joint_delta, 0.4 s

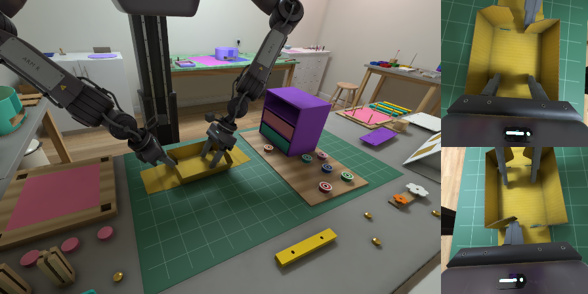R joints 24 44 -69 87 -40 -6 14, 347 -89 30, 0 57 -82, 100 0 0, 0. L joints 53 34 -110 83 -23 -3 39, 368 38 17, 0 -51 -86, -100 0 0, 60. Torso joints 916. Base. Camera 871 -225 455, -70 44 -56, 50 87 5

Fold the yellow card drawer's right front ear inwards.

R474458484519533439508500 L495495498492505498498500 B500500500
